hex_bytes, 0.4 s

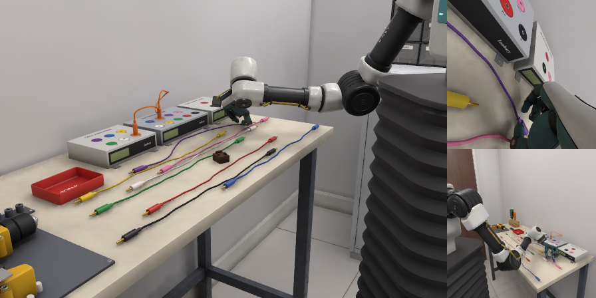R 55 383 1323, 38 88 28, -59 1 81, 10, tips 17 29 107, 18 65 108, 6 44 74, -10 40 66, -22 39 60. Base. Camera 390, 0 33 94, 100 1 0

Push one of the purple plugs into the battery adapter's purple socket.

81E7F584C8C880895FE5A800800800800800800800800800800800800800800800800800800
